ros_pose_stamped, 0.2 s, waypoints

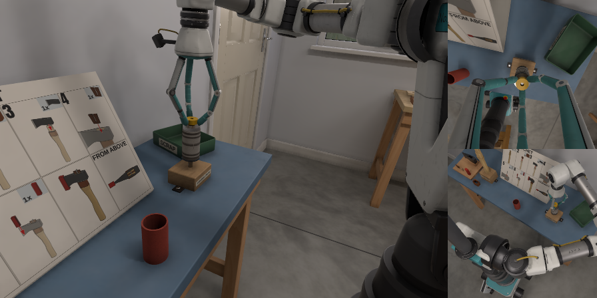R 483 -189 169, 0 0 -100, -43 -90 0, 24, tips 0 -19 199, 16 9 200, -16 9 199. Camera 246 391 392, 23 -87 -43, -95 -29 8
pose: {position: {x: 0.4833, y: -0.1893, z: 0.1694}, orientation: {x: 0.976, y: -0.218, z: -0.001, w: 0.001}}
gripper: {position: 0.0240}
thumb: {thumb_x: 0.0000, thumb_y: -0.0186, thumb_z: 0.1988}
index: {index_x: 0.0159, index_y: 0.0088, index_z: 0.1996}
middle: {middle_x: -0.0160, middle_y: 0.0091, middle_z: 0.1992}

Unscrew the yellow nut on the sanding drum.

pose: {position: {x: 0.4834, y: -0.1892, z: 0.1697}, orientation: {x: 0.994, y: 0.107, z: -0.001, w: 0.001}}
gripper: {position: 0.0094}
thumb: {thumb_x: 0.0000, thumb_y: -0.0083, thumb_z: 0.1957}
index: {index_x: 0.0024, index_y: -0.0003, index_z: 0.1946}
middle: {middle_x: -0.0021, middle_y: 0.0020, middle_z: 0.1943}
